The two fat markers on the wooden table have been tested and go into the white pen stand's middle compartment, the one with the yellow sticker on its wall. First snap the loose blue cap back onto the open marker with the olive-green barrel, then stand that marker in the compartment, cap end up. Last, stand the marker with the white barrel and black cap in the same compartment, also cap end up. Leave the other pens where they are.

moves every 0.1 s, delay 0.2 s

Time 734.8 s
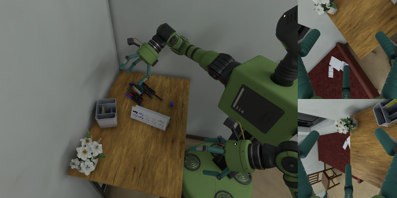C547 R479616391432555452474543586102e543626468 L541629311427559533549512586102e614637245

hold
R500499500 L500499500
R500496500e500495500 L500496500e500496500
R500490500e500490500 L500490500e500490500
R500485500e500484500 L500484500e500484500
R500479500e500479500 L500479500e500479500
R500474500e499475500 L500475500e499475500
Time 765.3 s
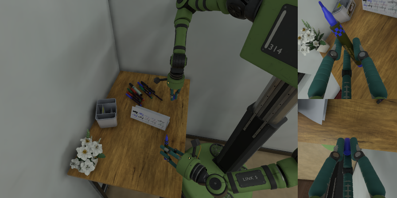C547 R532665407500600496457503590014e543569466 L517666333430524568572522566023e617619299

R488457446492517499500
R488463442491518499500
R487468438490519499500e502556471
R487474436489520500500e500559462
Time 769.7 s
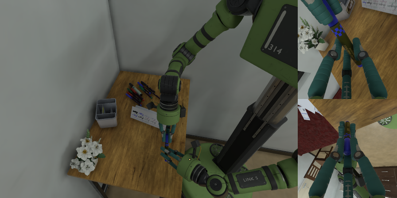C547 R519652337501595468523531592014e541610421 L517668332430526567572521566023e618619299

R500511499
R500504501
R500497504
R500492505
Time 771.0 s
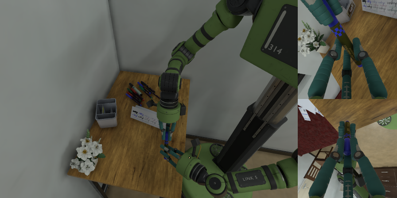C547 R518649339500595469523531592014e540609422 L517665333431524568572522565025e617619299

hold
L504499496
L510497490
R496498504 L517494483501500497500
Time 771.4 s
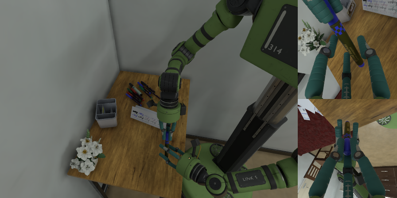C547 R519649339501595468523530592014e540609422 L517666333431523568572522566042e617619299

R489497511501501501500e499498505 L523491477503500494500
R479494521503502502500 L522489477505499489500
R468492532504502503500 L516490484508498485500
R459489541506503504500 L508491491509497482500
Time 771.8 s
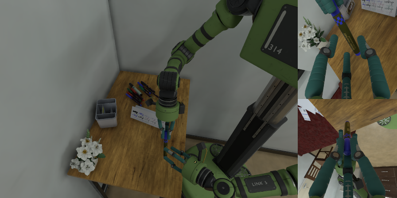C547 R516648341500595469524530592014e539609423 L523663326432526568573516567042e625619292

R453488547506503504500 L503491496510496480500e503495484
R450489549506503504500 L502492496510496479500
R450490550506503504500 L503492496510496479500
R451491549506504504500e491479521 L503492495510497480500
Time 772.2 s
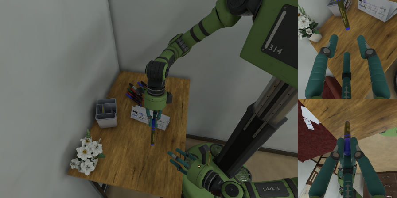C547 R501645356495597476525525593014e535602431 L525660324435533569571493570042e628617286

R451492549507504505500e492480518 L503492496511497480500
R450494550507504505500e493482515 L503492496511497479500
R450496550507503505500 L503492497511497479500
R450498550507503504500 L503492496510496479500
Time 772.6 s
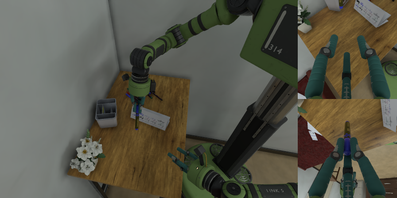C547 R485642372489598483528520594014e532595438 L527658322441539571563468570042e627615281

R450499550506504505500 L504492496510496479500
R451499550507504505500 L503492496510496479500
R452499549506504505500 L503492496510497480500
R458499544506503504500 L503492496510497480500
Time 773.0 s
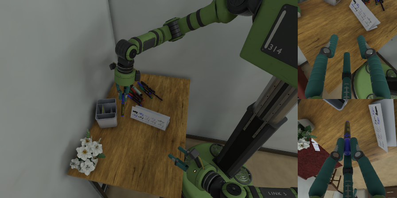C547 R468642388484598491531514594014e529589441 L528655321448543573550446568042e625612276

R466500535505502503500 L503492496510497480500
R477500524504501503500 L503492497509497482500
R487500513502501502500 L503494498507498486500
R495499505 L502496498505499491500
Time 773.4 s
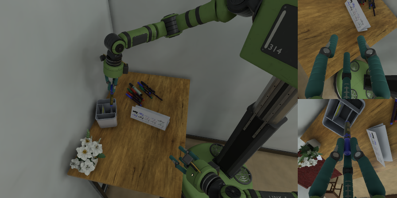C547 R455641401480598497533510594014e526586440 L529652320455546577533429562042e622609273

L501498499503499495500
hold
hold
hold
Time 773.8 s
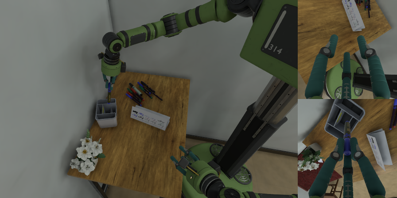C547 R454641402479598497534510594014e525585440 L529651319458546578526423559042e621608272

R499508500
R497517500501500501500
R495529500
R492537500
R492542500
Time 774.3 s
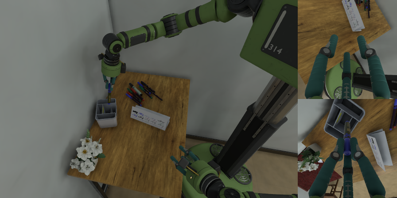C547 R453644402478598498534509594014e525587439 L529651320458546578526423559042e621608272

R493542501
R495537501
R496531502
R497524502
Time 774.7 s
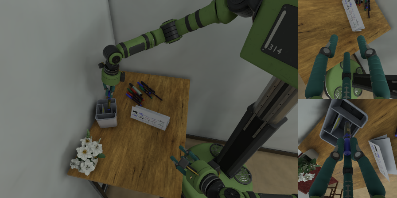C547 R451658402478598498534509594014e525591433 L529651320458546578526423559042e621608272

R498519502
hold
hold
hold
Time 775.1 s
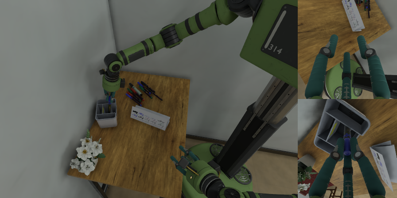C547 R450666403478597498534509594014e525593429 L529651320458546578526423559042e621608272

R500500500
hold
hold
R500500500500500500519
hold
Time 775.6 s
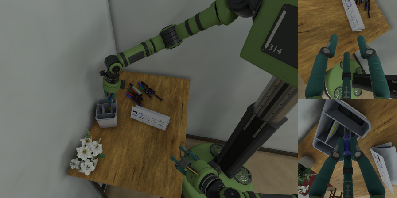C547 R450667403478597498534509594014e525593429 L529651319458546578526423559042e621608272

hold
hold
R501495500
R504485500
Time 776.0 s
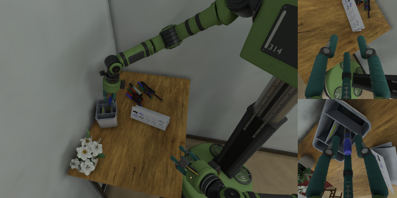C547 R450667403478597498534509594033e525593429 L529651319458546578526423559042e621608272

R507472503501499500500
R512460508503498500500
R514463516506494499500
R515477527510489498500e507486526
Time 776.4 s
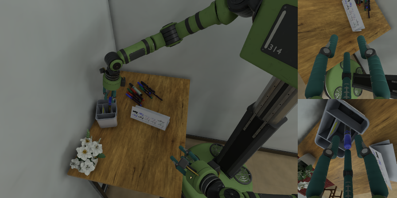C547 R451659404477597499533508594033e526591435 L529651319458546578526423559042e621608272

R515494537513484497500e507489522
R514504542515482497500
R513507544515481497500
R513509544515481497500
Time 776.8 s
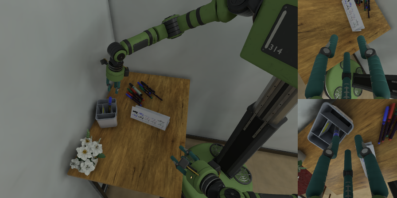C547 R456654414479597509518495598033e528587443 L529651319458546578526423559042e621609272

R514512543516481497500
R514515543516482498500
R514519542516482498500
R513523543516482498500
